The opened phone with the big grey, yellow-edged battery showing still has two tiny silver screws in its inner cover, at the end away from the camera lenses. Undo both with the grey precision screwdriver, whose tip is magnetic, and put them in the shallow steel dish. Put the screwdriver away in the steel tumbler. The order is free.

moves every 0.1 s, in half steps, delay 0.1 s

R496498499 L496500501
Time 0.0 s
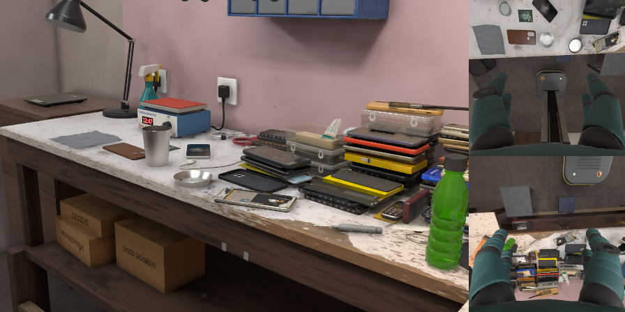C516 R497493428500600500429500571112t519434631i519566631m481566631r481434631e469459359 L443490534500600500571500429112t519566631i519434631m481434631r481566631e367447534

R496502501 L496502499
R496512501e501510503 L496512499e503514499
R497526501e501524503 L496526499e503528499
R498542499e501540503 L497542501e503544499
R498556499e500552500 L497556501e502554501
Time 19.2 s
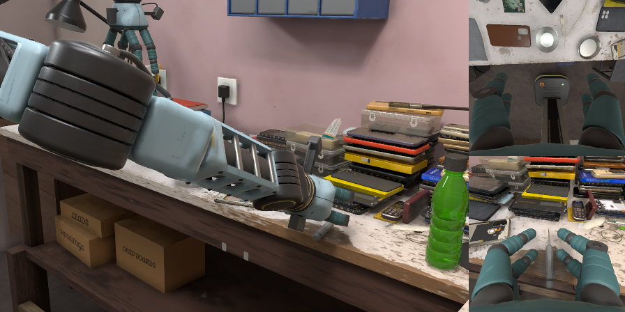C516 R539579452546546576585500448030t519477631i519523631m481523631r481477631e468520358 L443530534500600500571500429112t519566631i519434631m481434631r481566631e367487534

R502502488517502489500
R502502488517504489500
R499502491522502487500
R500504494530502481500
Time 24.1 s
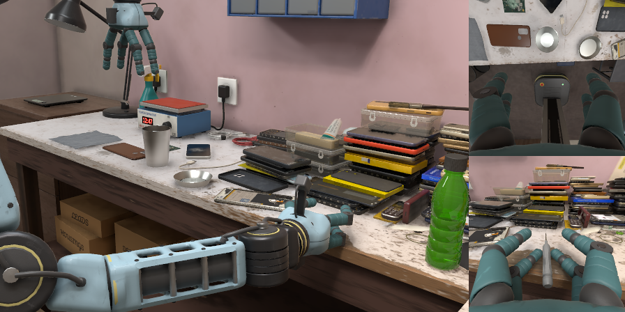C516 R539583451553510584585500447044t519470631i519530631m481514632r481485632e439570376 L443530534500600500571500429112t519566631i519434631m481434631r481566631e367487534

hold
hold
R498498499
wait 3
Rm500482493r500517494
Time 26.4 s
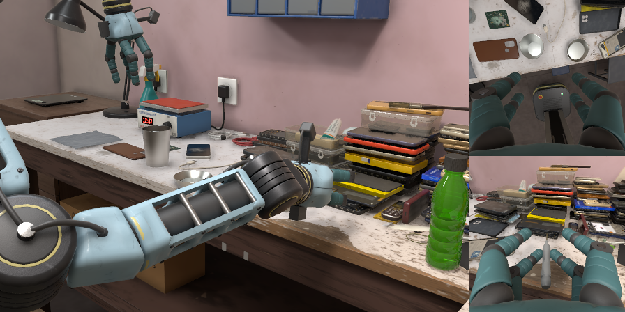C516 R539568452549527583586497449044t519470631i519530631m481511630r481487631e449556362 L445534529517598505560494421074t519544631i519454631m481454631r481546631e361488539

R446456538454494522500 L510532461508526465500t500488500i500511500m500511500r500489500
R445462540454494522500 L510532461508526465500t500488500i500512500m500512500r500488500
R447466540454494522500 L512534462510526467500t500488500i500512500m500512500r500488500
R450470539452494521500 L511536464510526467500t500488500i500512500m500512500r500488500
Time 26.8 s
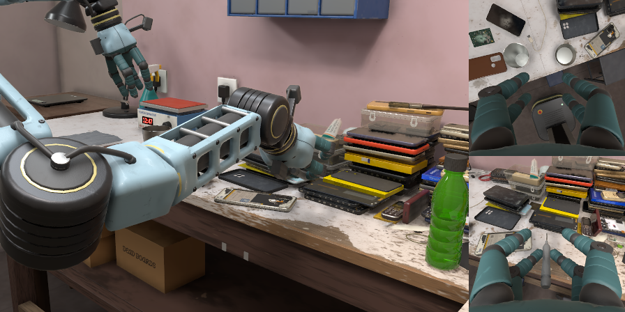C516 R530561459540555573589495455044t519470631i519530631m481511630r481487631e459542358 L448540522538592507545488412043t519528631i519468631m481468631r481532631e355491542

R449472541452494521500 L513536464510526465500t500495500i500512500m500512500r500488500
R448474543452492521500 L512538466510526465500t500496500i500506500m500506500r500494500
R447476547452492521500 L512540468508526465500t500499500
R448478551452492521500 L513542471508526465500t500492498i500508497m500508497r500492497
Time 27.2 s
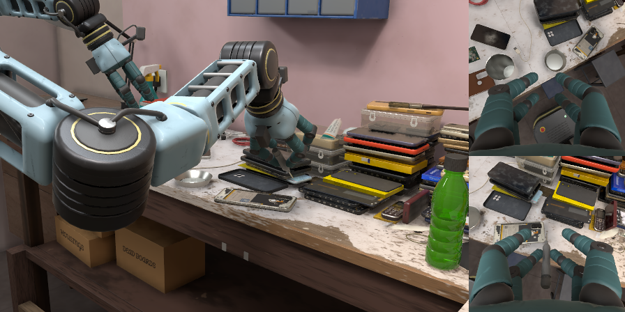C516 R522558465531576557591494459044t519470631i519530631m481511630r481487631e468536366 L451546517554584506530487406023t519519631i519480631m481480631r481520631e352495545

R449480554452492521500 L511544474508526465500t500499499i500502499m500502499r500498499
R448482556452492521500 L511546476510526465500t500501500i500501500m500501500r500499500
R448486556452492521500 L512546479510526465500t500503501r500501501
R446490555452492521500 L511546481510526465500
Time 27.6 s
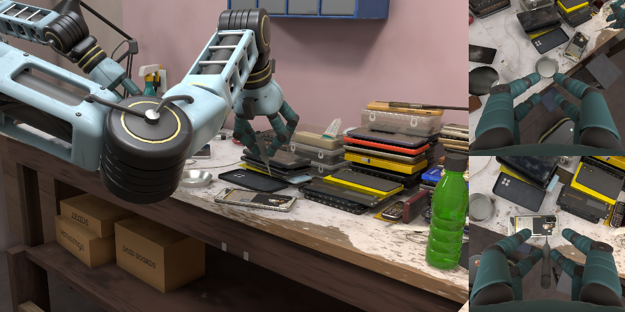C516 R515556472520589540593495463044t519470631i519530631m481511630r481487631e475536385 L454552513567574502516487402018t519517630i519483630m481483630r481517630e349501547

R446494555452492521500e513464630 L512548483510526465500
R445498557452492521500e506450619 L512548485510526465500
R446504555452492521500e500438617 L514550486510526465500
R446508555455492520500e492436612 L513552488510526467500
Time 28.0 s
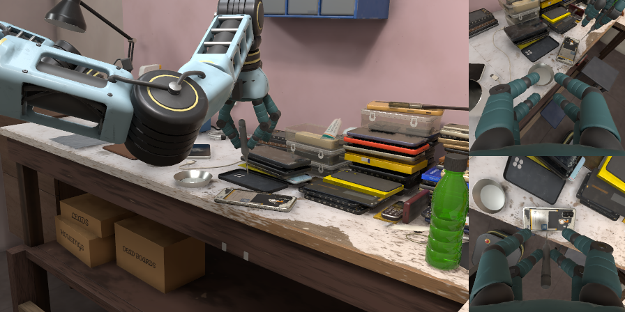C516 R506556481506599513595498469044t519470631i519530631m481511630r481487631e478532405 L457560510581559494499492400020t519518631i519482631m481482631r481518631e346510548

R446522551460494517500e485444601 L515554488510526467500
R446534544467494514500e481456582 L515558488508522471500e488594487
R459548530478496509500e485476552 L513554488507516479500e490590481
R476552515e491494526 L512546490504508489500e496578482
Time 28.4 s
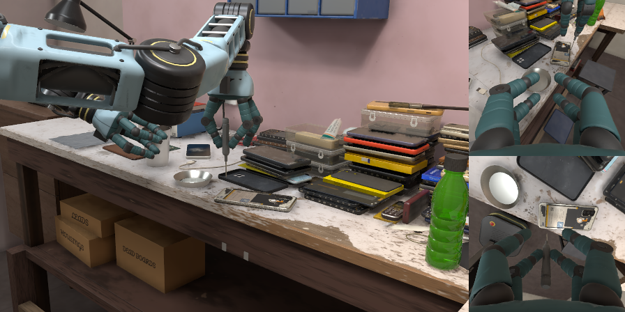C516 R498559488497600493596501473044t519470631i519530631m481511630r481487631e476523421 L459567508588546487486498401020t519518631i519482631m481482631r481518631e344522548

R490540505 L507530492
hold
hold
hold
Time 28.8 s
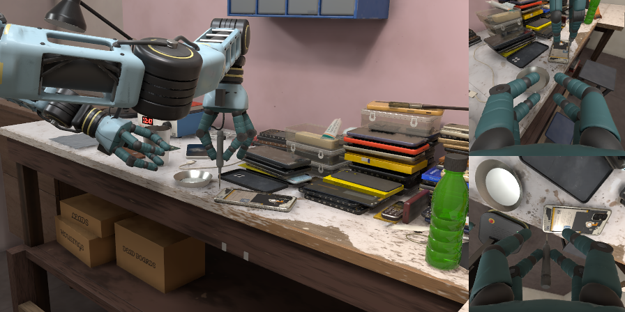C516 R495566490495599487596501474044t519470631i519530631m481511630r481487631e475522424 L461573507589543484482500402020t519518631i519482631m481482631r481518631e343532545

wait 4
L498498499
hold
hold
Rm500484492r500517492
Rm500483491
hold
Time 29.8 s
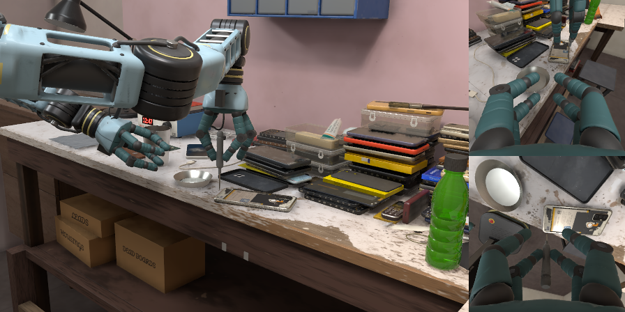C516 R495566490495599488596501474044t519470631i519530631m481511630r481487631e475522424 L461573507589542484483500402020t519518631i519482631m481482631r481518631e343532545

hold
hold
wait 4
R503498497502520501500e502492501
R506500494503544503500
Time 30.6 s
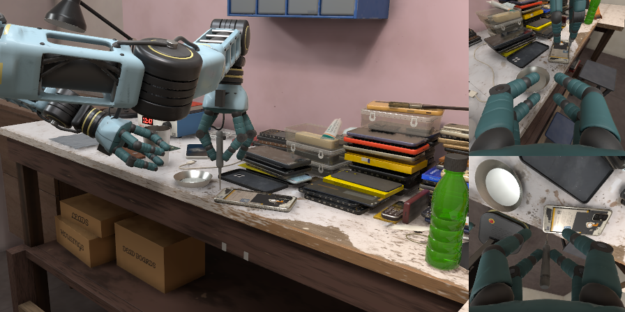C516 R495566490495599488596501474044t519470631i519530631m481511630r481487631e475522424 L461573507589542484483500402020t519518631i519482631m481482631r481518631e343532545

R512500490503576503500
R514500486503602503500
R512500483502618501500
R511500483500626500500
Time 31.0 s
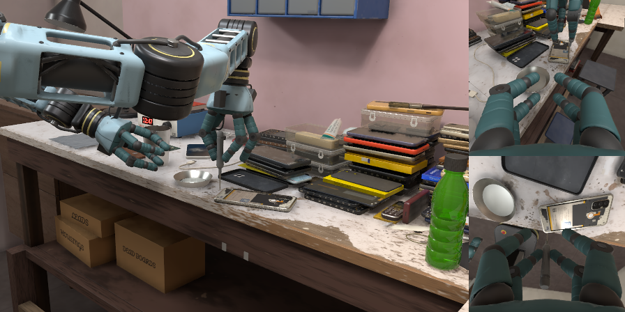C516 R497566489491599490587503451044t519470631i519530631m481511630r481487631e476522422 L461573507589542484483500402020t519518631i519482631m481482631r481518631e343532545

R507500479500630500500
R503500480500630500500
R500500477500630500500
R495500477500630500500
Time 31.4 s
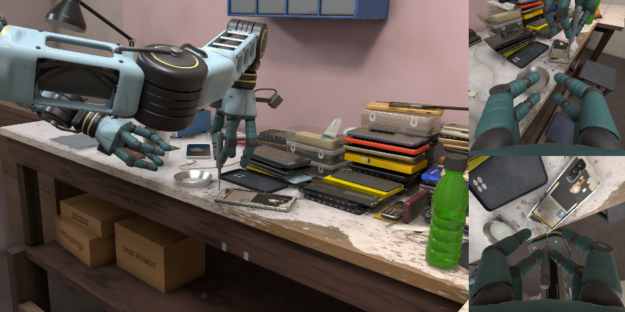C516 R498567486487599500529503404044t519470631i519530631m481511630r481487631e478524416 L461573507589542484482500402020t519518631i519482631m481482631r481518631e343532545

R491500478499632502500 L498498499
R488498479501628503500
R487500483501612503500
R488498487500588500500
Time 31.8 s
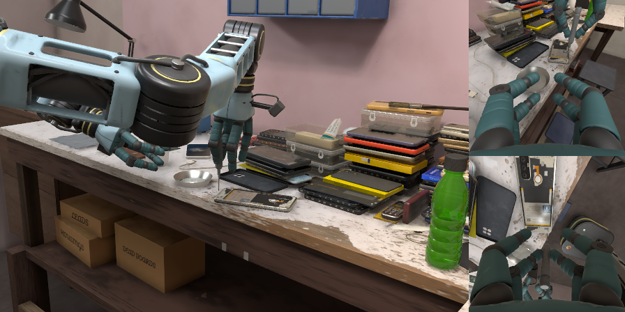C516 R498567484489599507469504405044t519470631i519530631m481511630r481487631e479527408 L461573507589542484482500402020t519518631i519482631m481482631r481518631e343532545

R490500492500556500500
R493498495500530500500
hold
hold
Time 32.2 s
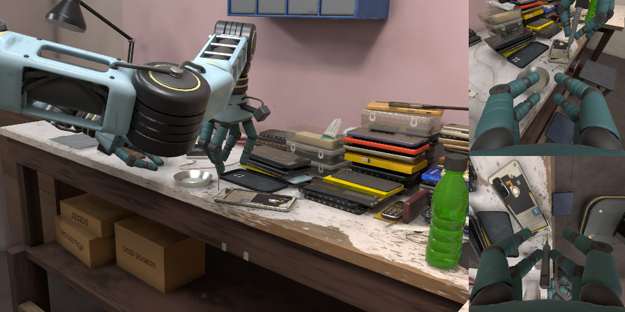C516 R496567482494599512429504430044t519470631i519530631m481511630r481487631e479528403 L461573507589542484482500402020t519518631i519482631m481482631r481518631e343532545

hold
hold
R497500497500520500500
R493500495499542502500
R490500492499576502500
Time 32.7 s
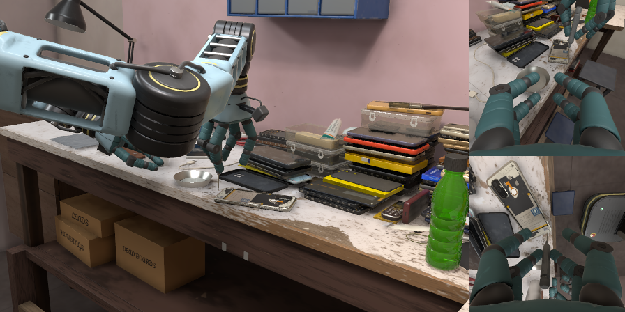C516 R496567482494599512427504431044t519470631i519530631m481511630r481487631e479529403 L461573507589542484483500402020t519518631i519482631m481482631r481518631e343532545

R486498491500602500500
R484498490500620500500
R481498493500628500500
R482498498500630500500
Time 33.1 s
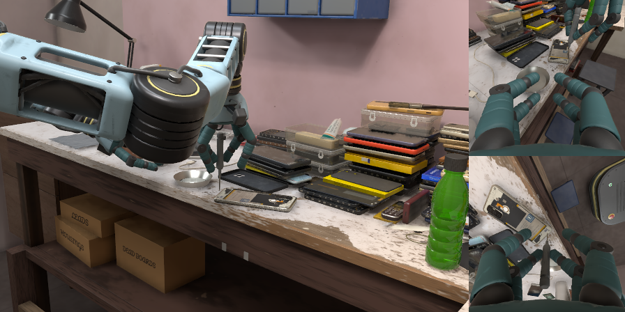C516 R495567481500599514404504473044t519470631i519530631m481511630r481487631e479530400 L461573507589542484482500402020t519518631i519482631m481482631r481518631e343532545

R482498502500632500500
R485498505500632500500
R486498510500632500500
R488500510500632500500
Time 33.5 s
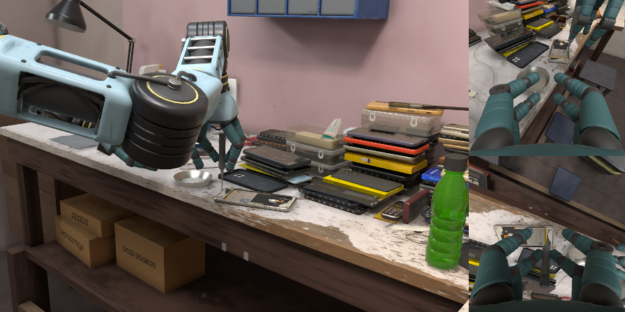C516 R493567481509599510409504541044t519470631i519530631m481511630r481487631e478532401 L461573507589542484483500402020t519518631i519482631m481482631r481518631e343532545

R491498514500628500500
R493498514500612500500
R496498511500590500500
R497498508500558500500
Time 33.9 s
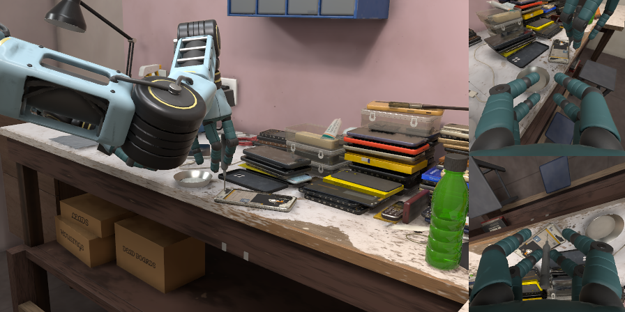C516 R492567482513599502456504590044t519470631i519530631m481511630r481487631e477534408 L461573507589542484483500402020t519518631i519482631m481482631r481518631e343532545

hold
hold
hold
hold
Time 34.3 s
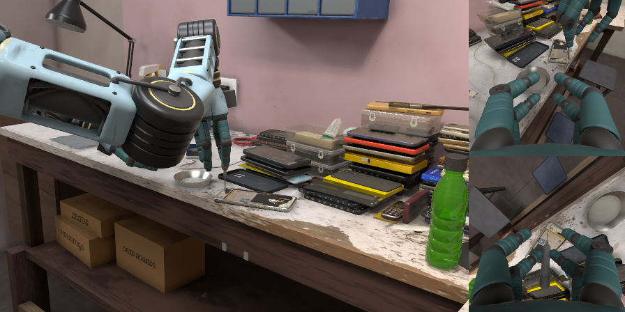C516 R491567483513599499480504598044t519470631i519530631m481511630r481487631e476534411 L461573507589542484483500402020t519518631i519482631m481482631r481518631e343532545

R498500499501500498500
hold
hold
R486500503501500503500
R474502508501500504500
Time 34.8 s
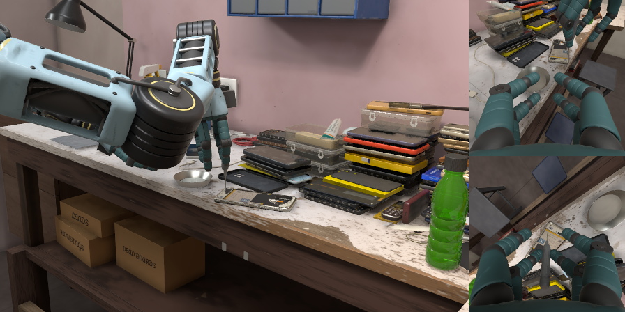C516 R491567483514599499480504598044t519470631i519530631m481511630r481487631e476534411 L461573507589542484483500402020t519518631i519482631m481482631r481518631e343532545

R474504508
R482506504499500504500
hold
hold
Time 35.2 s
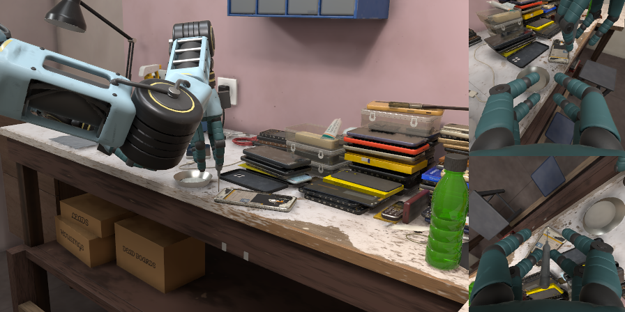C516 R488568485512599499480503598044t519470631i519530631m481511630r481487631e475535412 L461573507589542484483500402020t519518631i519482631m481482631r481518631e343532545

hold
R498500499
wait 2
R498500499
R498502499
hold
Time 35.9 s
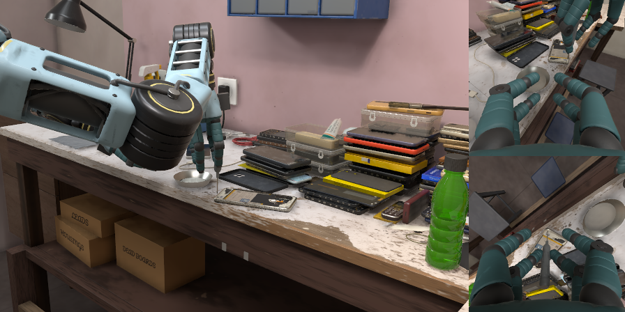C516 R488568485511599499480503598044t519470631i519530631m481511630r481487631e475535412 L461573507589542484483500402020t519518631i519482631m481482631r481518631e343532545

R498504499
R498504499
R498506499
R498506499
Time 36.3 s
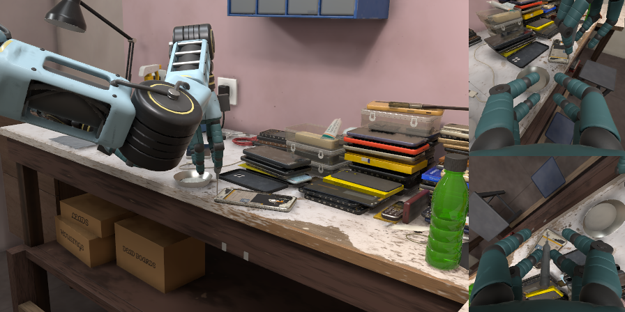C516 R488569485511599499480503598044t519470631i519530631m481511630r481487631e475536412 L461573507589542484483500402020t519518631i519482631m481482631r481518631e343532545

hold
R498504499
R498504499
R499506497
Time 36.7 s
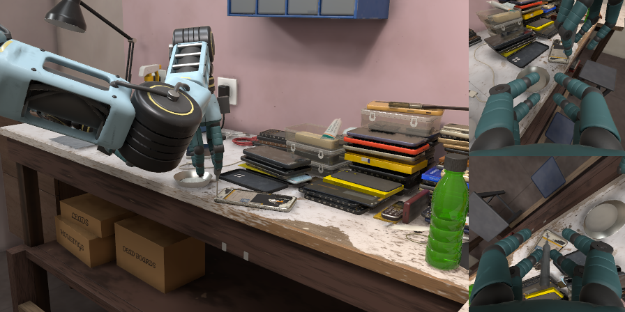C516 R488570485511599499480503598044t519470631i519530631m481511630r481487631e475536412 L461573507589542484483500402020t519518631i519482631m481482631r481518631e343532545

R499506497
R498498499
hold
hold
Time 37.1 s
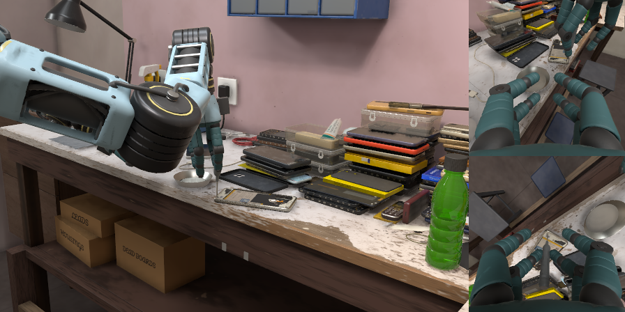C516 R488570484511599499480503598044t519470631i519530631m481511629r481487631e475536412 L461573507589542484483500402020t519518631i519482631m481482631r481518631e343532545

hold
hold
hold
R497496497501500496500
R497494497502500494500
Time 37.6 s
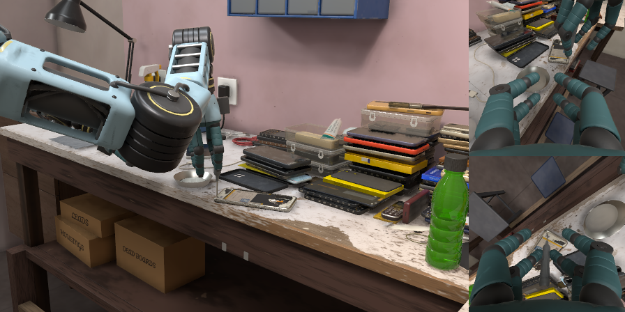C516 R488570485511599499480503598044t519470631i519530631m481511629r481487631e475536412 L461573507589542484483500402020t519518631i519482631m481482631r481518631e343532545

hold
R501494498
hold
hold
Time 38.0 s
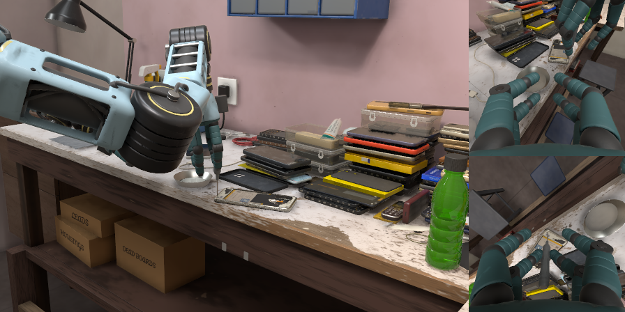C516 R488570484513599500480503598044t519470631i519530631m481511629r481487631e475536411 L461573507589542484483500402020t519518631i519482631m481482631r481518631e343532545

R498498499
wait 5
R498500499
R500502500
R501506498
R499506497
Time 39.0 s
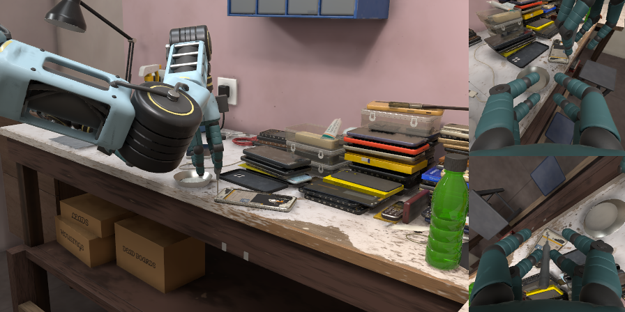C516 R488569485513599500480503598044t519470631i519530631m481511629r481487631e475536411 L461573507589542484483500402020t519518631i519482631m481482631r481518631e343532545

R499504497
R498502499
hold
hold
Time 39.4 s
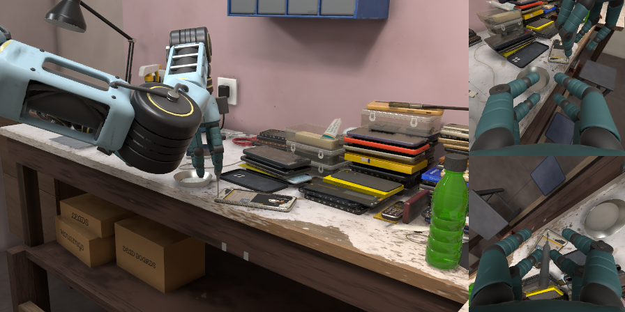C516 R488570484513599500480503598044t519470631i519530631m481511629r481487631e475536411 L461573507589542484483500402020t519518631i519482631m481482631r481518631e343532545

hold
hold
R498498499
R498494499498500499500
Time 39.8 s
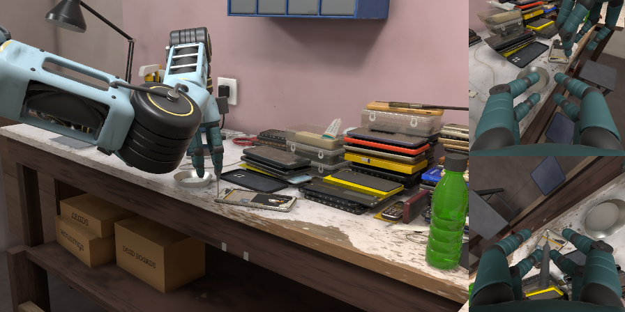C516 R488570485514599500480503598044t519470631i519530631m481511629r481487631e475536411 L461573507589542484483500402020t519518631i519482631m481482631r481518631e343532545

R498492499
R499492497
hold
hold
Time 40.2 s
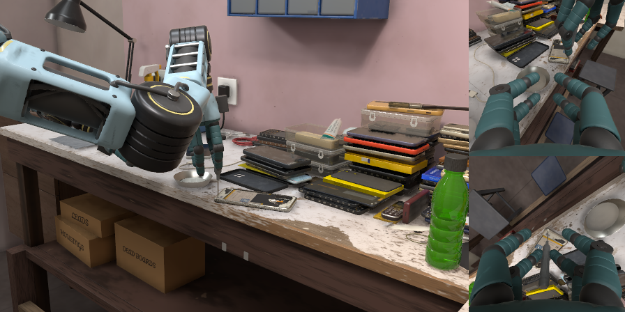C516 R488569485514599499480504598044t519470631i519530631m481511629r481487631e475536412 L461573507589542484483500402020t519518631i519482631m481482631r481518631e343532545

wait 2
R500500500
R500502500499500502500
R500506500
R498506499
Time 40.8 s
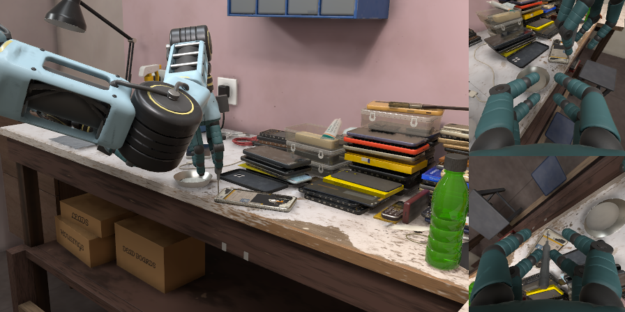C516 R488569484514599499480504598044t519470631i519530631m481511629r481487631e475536412 L461573507589542484483500402020t519518631i519482631m481482631r481518631e343532545

R498506499
hold
hold
hold
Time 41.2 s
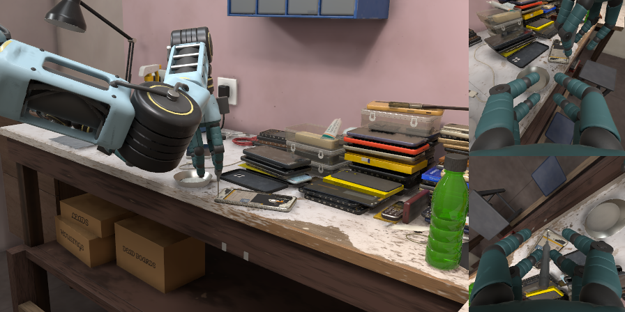C516 R488570484513599499480504598044t519470631i519530631m481511629r481487631e475536412 L461573507589542484483500402020t519518631i519482631m481482631r481518631e343532545

hold
hold
hold
R499502497500498500500
R498502495500484500500
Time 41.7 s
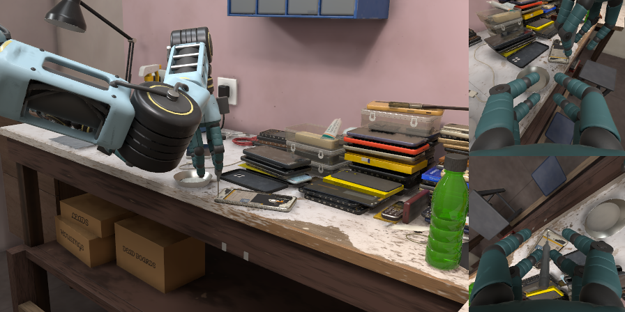C516 R488570485513599499480504598044t519470631i519530631m481511629r481487631e475536412 L461573507589542484483500402020t519518631i519482631m481482631r481518631e343532545

R498502493500470500500
R501502492500456500500
R502502490500450500500
R502502490500448500500
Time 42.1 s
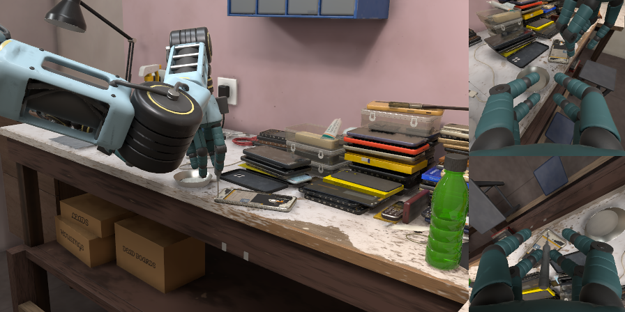C516 R488570484513599501466504594044t519470631i519530631m481511629r481487631e476536410 L461573507589542484482500402020t519518631i519482631m481482631r481518631e343532545

R503502491500450500500
R501502492498462499500
hold
hold
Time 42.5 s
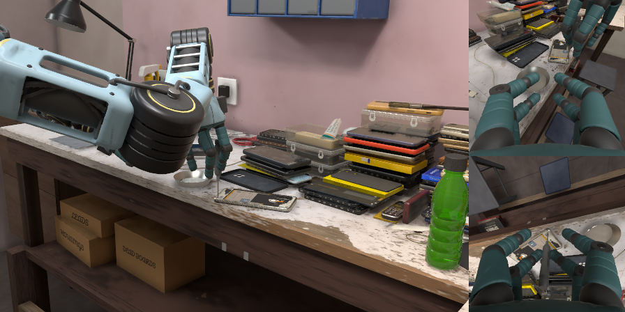C516 R489570483513599504444504583044t519470631i519530631m481511629r481487631e476535407 L461573507589542484483500402020t519518631i519482631m481482631r481518631e343532545

hold
hold
hold
hold
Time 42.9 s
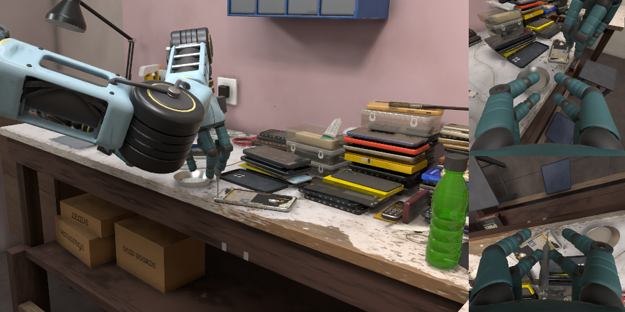C516 R489570483513599504442505581044t519470631i519530631m481510629r481487631e477535406 L461573507589542484483500402020t519518631i519482631m481482631r481518631e343532545

R501502496499486502500
R502502494499470502500
R508502490500442500500
R511502487500418500500
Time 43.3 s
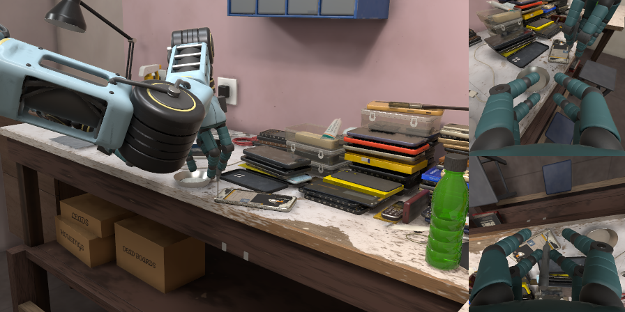C516 R489570482513599504438505578044t519470631i519530631m481510629r481487631e477534406 L461573507589542484483500402020t519518631i519482631m481482631r481518631e343532545

R514502486500400500500
R515502488500392500500
R516502491500390500500
R519502494500390500500
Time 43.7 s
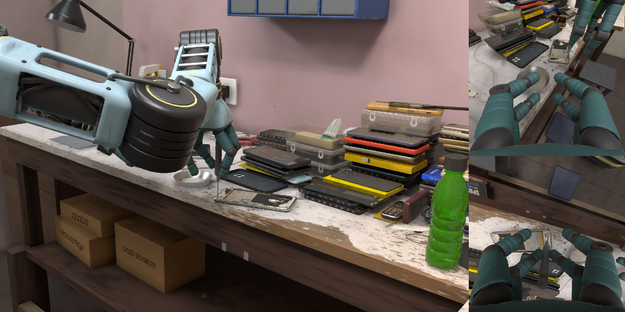C516 R491570481509599511406504535044t519470631i519530631m481510629r481487631e478533401 L461573507589542484482500402020t519518631i519482631m481482631r481518631e343532545

R518502496500390500500
R520502499500390500500
R518502502500388500500
R518500504501388498500
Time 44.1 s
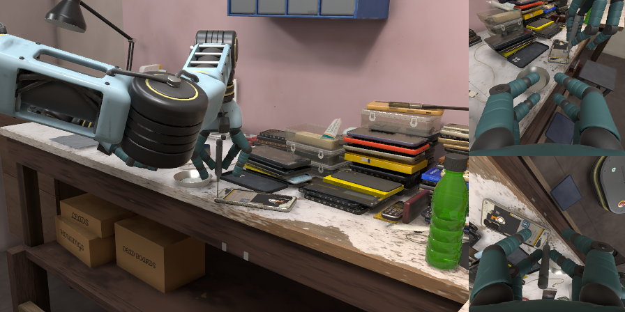C516 R494570480501599514403504477044t519470631i519530631m481510629r481487631e478531399 L461573507589542484483500402020t519518631i519482631m481482631r481518631e343532545

R516500508501388498500
R516500510501390498500
R512500513501390498500
R509500516500390500500
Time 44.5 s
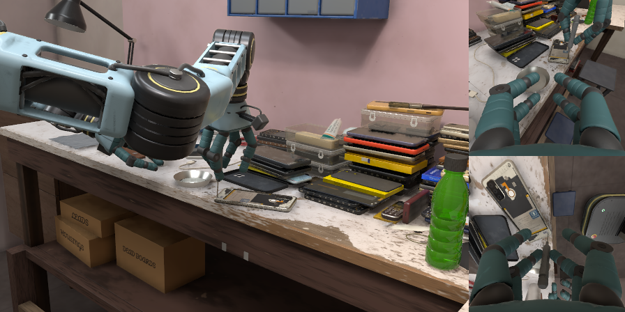C516 R497570482493599512433505426044t519470631i519530631m481510629r481487631e479529402 L461573507589542484483500402020t519518631i519482631m481482631r481518631e343532545

R507500517501390498500
R504502518501390498500
R502500518501390498500
R500500517501390498500
